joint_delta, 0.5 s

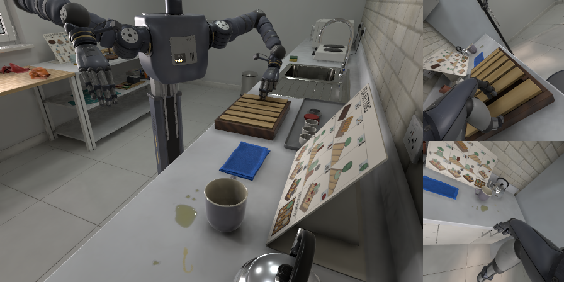R joints 34 123 -31 129 101 -45 26, 388 -412 1125, 0 0 -100, 100 0 0, 96, tips 15 -12 123, 21 106 124, 4 106 125, -13 107 122, -28 104 102. L joints 56 109 -81 132 126 -35 -64, 310 322 958, 6 -11 -99, -50 86 -13, 47, tips 15 -16 124, 24 -77 125, 7 -79 125, -10 -42 58, -22 -41 52. Torso joints 715. Base. Camera 1137 -576 1364, -71 51 -48, 58 82 0

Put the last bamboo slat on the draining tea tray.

R500500500501500500500500 L498490504503497508510501t500500500i500501500m500501500r500500504l500500504 B500500500
